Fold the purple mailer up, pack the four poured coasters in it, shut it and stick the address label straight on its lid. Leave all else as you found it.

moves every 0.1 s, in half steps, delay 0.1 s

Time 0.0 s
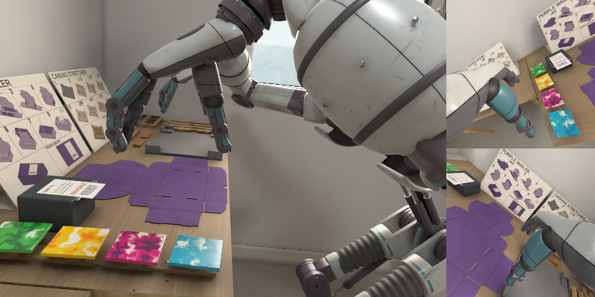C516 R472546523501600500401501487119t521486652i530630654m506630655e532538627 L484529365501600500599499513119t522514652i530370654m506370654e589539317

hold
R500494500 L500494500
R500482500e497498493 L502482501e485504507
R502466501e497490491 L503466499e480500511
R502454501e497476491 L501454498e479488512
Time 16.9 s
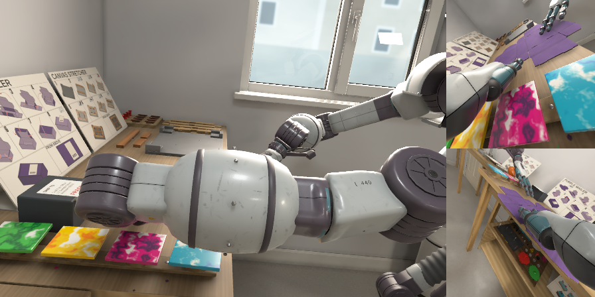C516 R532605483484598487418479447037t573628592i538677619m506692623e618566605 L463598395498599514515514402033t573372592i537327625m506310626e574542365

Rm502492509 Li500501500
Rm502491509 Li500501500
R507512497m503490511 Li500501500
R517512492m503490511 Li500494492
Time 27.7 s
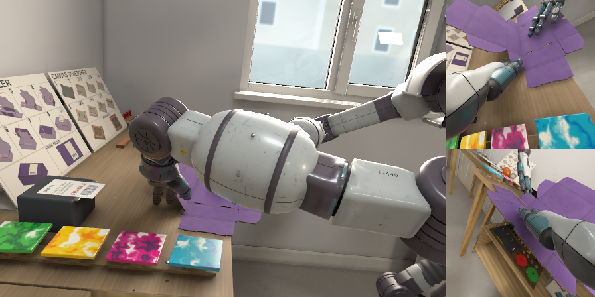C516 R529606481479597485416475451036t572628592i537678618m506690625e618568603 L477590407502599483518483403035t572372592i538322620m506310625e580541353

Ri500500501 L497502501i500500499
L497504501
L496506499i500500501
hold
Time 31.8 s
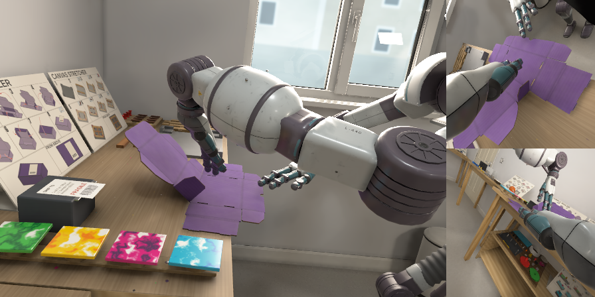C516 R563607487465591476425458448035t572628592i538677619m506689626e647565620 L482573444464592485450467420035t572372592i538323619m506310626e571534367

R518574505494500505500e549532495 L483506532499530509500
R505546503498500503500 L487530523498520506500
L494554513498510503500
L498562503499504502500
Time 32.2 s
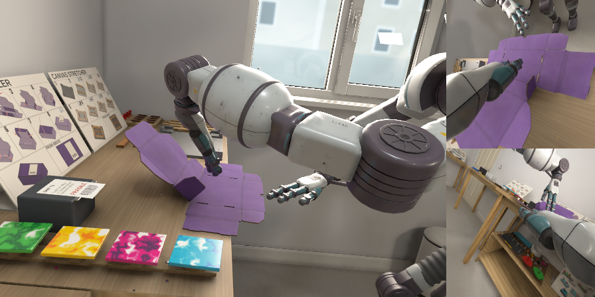C516 R568619488460587472428451451035t572628592i538677619m506689626e657571620 L478575451456589492437463431035t572372592i538323619m506310626e568534374

L499556502
L500556500
L502548501m500501501
L502544501i500501502m502502502
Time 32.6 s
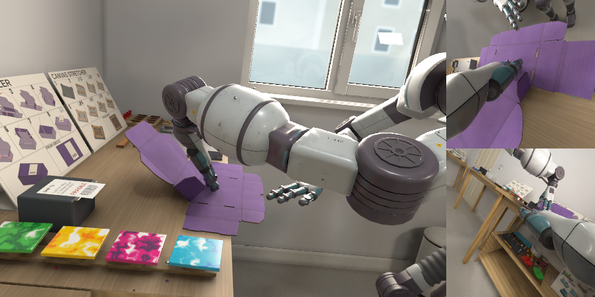C516 R568619488460587473428451450035t572628592i538677619m506689626e657571620 L478586451456590494436464432036t572372592i538323619m505309624e569539375

Li502501501m504502502
Li503502503m505503503
Lm506503504
Li504502503m506504504
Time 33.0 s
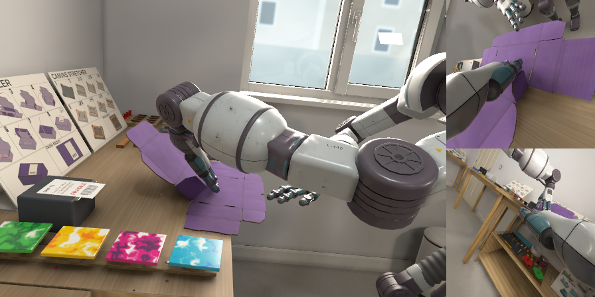C516 R568619488460587473428451450035t572628592i538677619m506689626e657571620 L478588451460592499434471431037t572372592i536322618m503308623e570541375

Li504502503m507504505
Li504502503
R496502502 Li504502502m507504505
Li504501501
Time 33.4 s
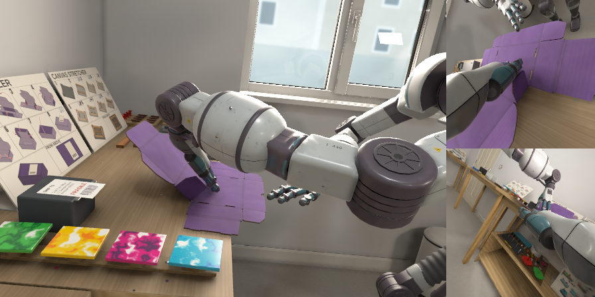C516 R568619488460587473428451450035t572628592i538677619m506689626e658571620 L478588451460592499434471431036t572372592i536322619m504309624e569541376

Li504501501m507505505
R497502501 Lm507505505
Li504502501m507505505
R490510510 Lm507505506
R479522524501496498500
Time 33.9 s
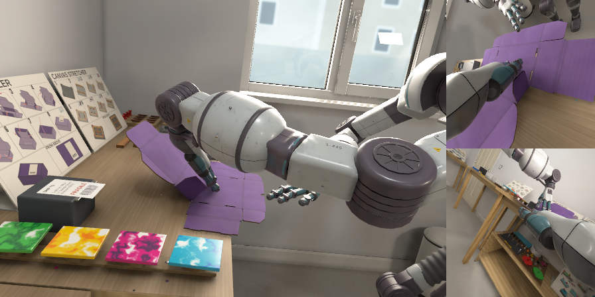C516 R568619488460587472428451450035t572628592i538677619m506689626e657571620 L478588451461592499434471430035t572372592i538323619m505310624e569541376

R466518525 Li503502502m507506507
R455502515501498498500 Li503501502
R465476505502500497500 Lm507506506
R483450503 Li503502503
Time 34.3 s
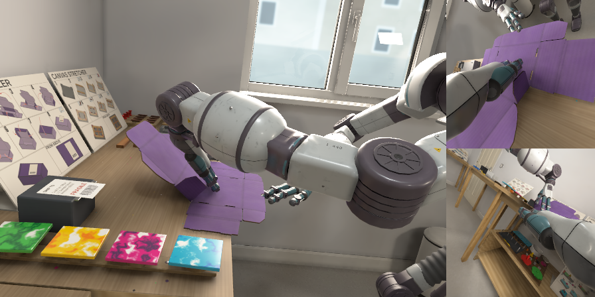C516 R560620492461588473428453448035t572628592i538677619m506689626e653567621 L478588451460592499435471430035t572372592i538323619m506310625e570541376

R491428506506500492500e471460514 Li503502502m507506507
R485414507510500485500e455452513
R469416510512500482500m499504496e443456502
R452430510514500480500e435470492 Li502501501
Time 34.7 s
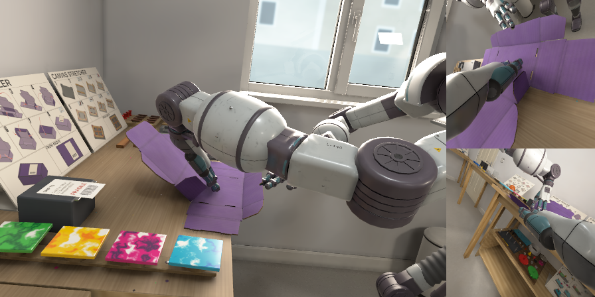C516 R558604494470593479424464446032t572628592i538677619m508683633e645558623 L478588451460592499435471430035t572372592i538323620m506310625e570541376

R442444511516500477500m498505494e425476482
R436454512518502474500m496507492e415474475
R440470510518502474500m495508491
R448490508515502474500m494509490
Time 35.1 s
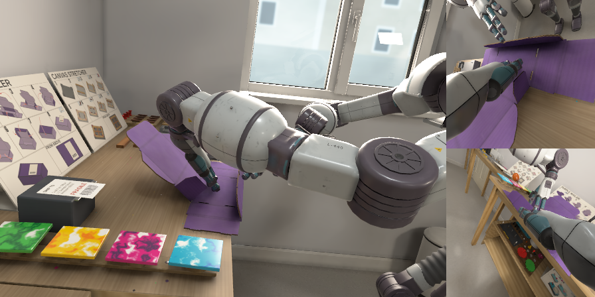C516 R549595496485598490421482442033t572628592i538677619m510685630e633554620 L478588451460592499435471430035t572372592i538323620m506310625e570541376

R465502505512504479500m493507490 Li502501501
Rm493505493
R508496506503502495500 Lm507507507
R539478507503498495500m492503496 Li501501502
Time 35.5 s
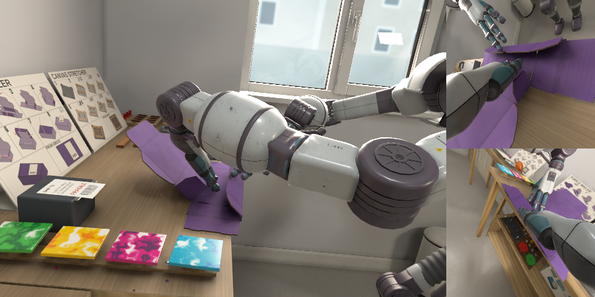C516 R545593497494600496420493440038t572628592i538677619m506695618e623551616 L478588451460592499435471430035t572372592i538323619m506310625e570541375

R560476515506496492500m494501499
R571494524506494487500m497499501 Li501501502
R559510548510488485500m499498503 Li501501501
R533518579514482480500m500494508 Lm508507508
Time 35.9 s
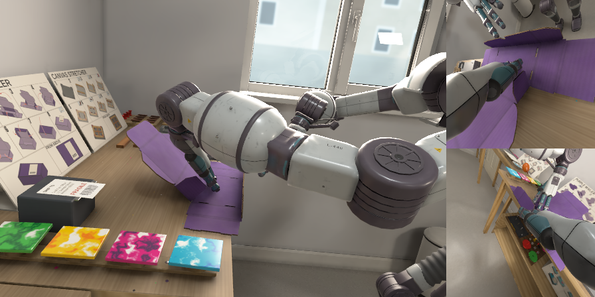C516 R558589500498600499423498436040t572628592i538677619m502700611e627547620 L478588451460592499435471430035t572372592i538323620m506310625e570541376

R507516599515480479500m500492512e538444533 Li502501501
R491510608516480480500m498489517e533444530 Li502500500
R480500610519482479500m495485521 Lm508507507
R471492606521482476500m492485522
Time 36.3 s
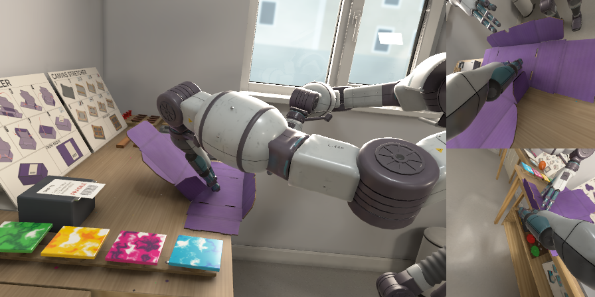C516 R561588520503600509437509423042t572628592i538677619m512703606e638536629 L478588451460592499435471430035t572372592i537323620m506310626e570542375

R473496581518488478500m491483524
R481502538511498484500m496489513
Rm502499501 Lm508508508
Rm502503496
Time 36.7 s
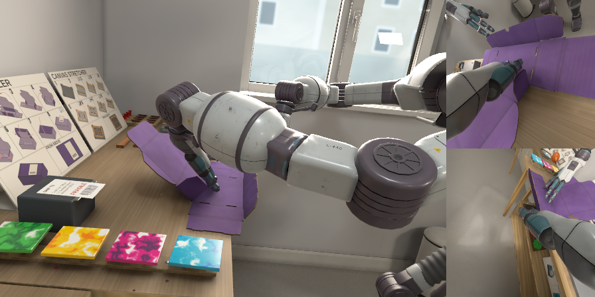C516 R557587534512598517445521419033t572628592i538677619m504686630e639531630 L478588451460592500434471430036t572372592i538322619m506310625e570542375

Rm502504496
Li501502502
hold
R496506502 Li500501501
Lm507509509
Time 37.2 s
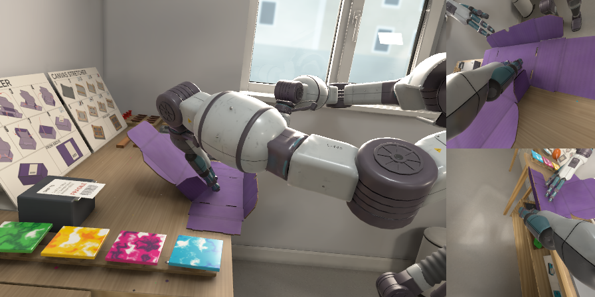C516 R557587534513598518445522420035t572628592i538677619m506690626e638532630 L478588452460592499435471430035t572372592i538323619m506310625e570542376

hold
Li500502502
hold
R489500502500498500500
R457492509500492500500 Lm508509510
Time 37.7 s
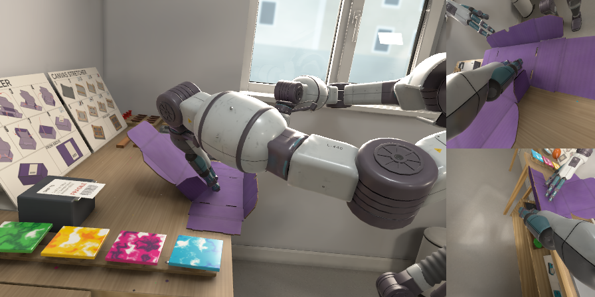C516 R557587534512598518445522419035t572628592i538677619m506690626e638532629 L478588452460592500434471430035t572372592i538323619m506310625e570542375

R425484514500484500500 Li500502503
R404488512500476500500
R400496504501472498500 Li500501502
R404500485503470499500e415516451
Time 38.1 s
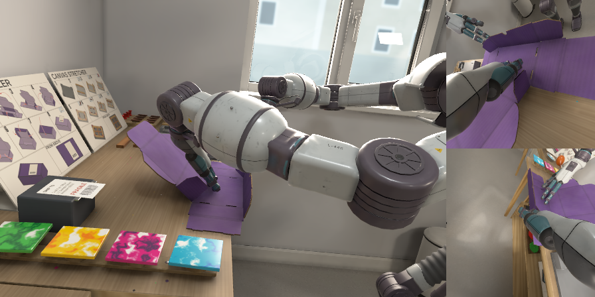C516 R542584536510598519457522412035t572628592i538677619m508689627e630534625 L478588452460592500435471430035t572372592i538323620m506310626e570542375

R409504466502472501500m498501498
R422510454502474501500m498501498
R441518448502478501500m498502497
R477522445502482501500i500501500m500501499
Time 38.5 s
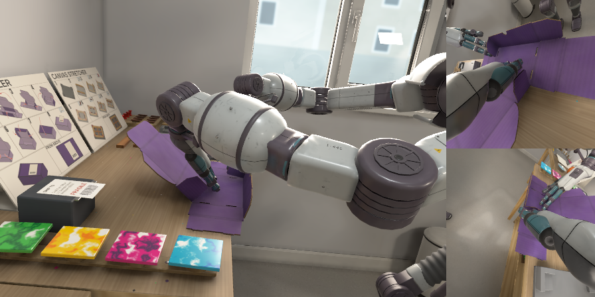C516 R523586527505598521478522405035t572628592i538676620m506690625e608540611 L478588452460592500434471430035t572372592i538322620m506310626e570542375

R508522450502486501500 Li500501501
R521522466502490501500i500500499m501500501
R517518483500494500500i500498502 Lm507510509
R509514494t499501500i500499500 Li500501500
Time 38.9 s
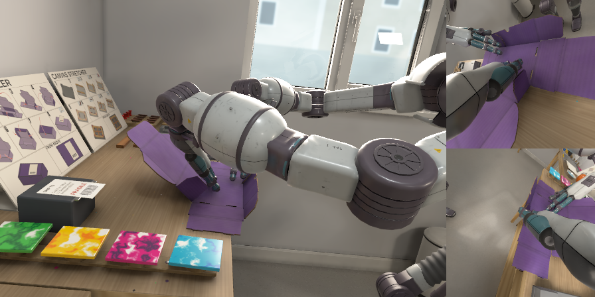C516 R526589520503597523485523404036t573628592i536677620m506690625e606542608 L478588452460592500434471430035t572372592i538323619m506310626e570542375

R497504501t500501500i503501499 Li500501500
R478480514500502500500i503501498 Lm507510510
R461454532500506500500i503501498e493474503 Lm507511511
R460442550497508501500i501501499e501464513 Li500500501
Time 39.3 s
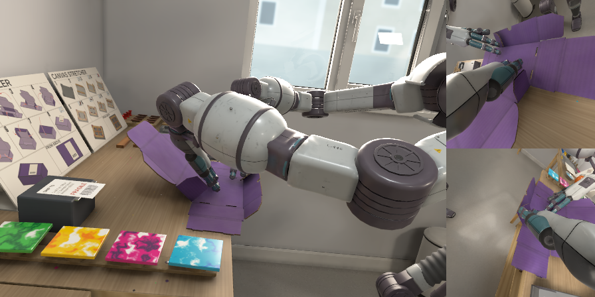C516 R524586522503598521484522404035t573628592i538677619m506690626e606542608 L478588452460592500434471430035t572372592i538323618m506310625e570542375

R466446567497508501500i500500501e509468518
R472462583497508501500 Li500502503
R470476593497508501500i499499501 Li500502502m508511512
R457502594497506501500 Lm508512512
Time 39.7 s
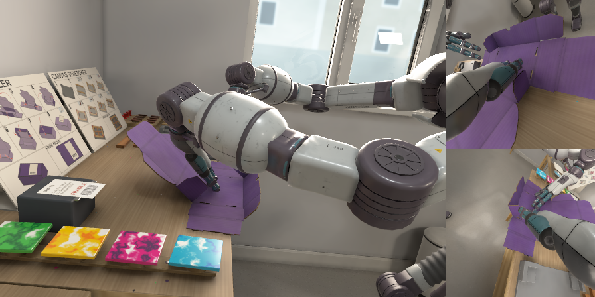C516 R517575537504598519478519404035t573628592i538677619m506690626e608536612 L478588452460592500434471430035t572372592i537322619m506310625e570542375

R441526586498504499500 Lm508511512
R428544572500504500500 Lm508510511
R418548555500504500500e466506472 Li500501502m508510510
R409548527502506501500e449506455 Lm508510510
